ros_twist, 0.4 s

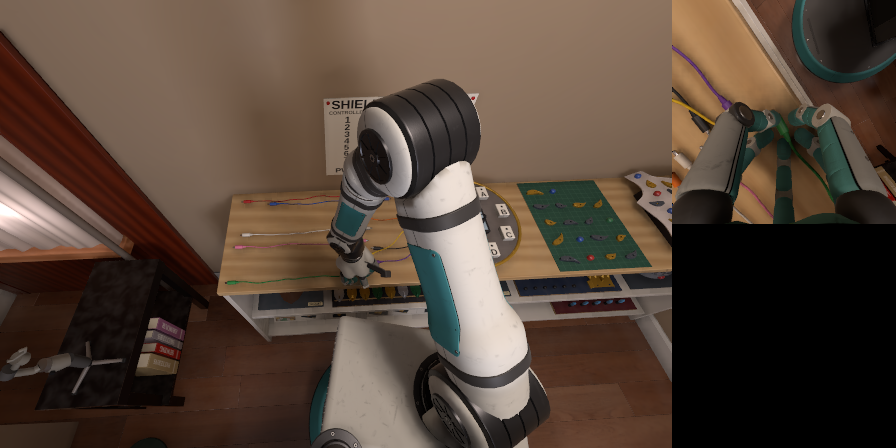R 367 184 19, 5 -20 -98, -22 95 -21, 25, tips 0 -20 146, 20 -6 146, 12 17 146, -12 17 146, -20 -6 146. Base. Camera 9 200 864, 53 9 -85, 16 -99 0

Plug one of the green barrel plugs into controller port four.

twist: {linear: {x: 0.004, y: -0.012, z: -0.003}, angular: {x: 0.00, y: 0.00, z: 0.00}}
gripper: {position: 0.015}
thumb: {thumb_x: 0.000, thumb_y: 0.011, thumb_z: -0.005}
index: {index_x: -0.012, index_y: 0.004, index_z: -0.006}
middle: {middle_x: -0.007, middle_y: -0.011, middle_z: -0.006}
ring: {ring_x: 0.008, ring_y: -0.011, ring_z: -0.006}
little: {little_x: 0.012, little_y: 0.004, little_z: -0.006}
cmd_vel: {linear: {x: 0.000, y: 0.000}, angular: {z: 0.000}}
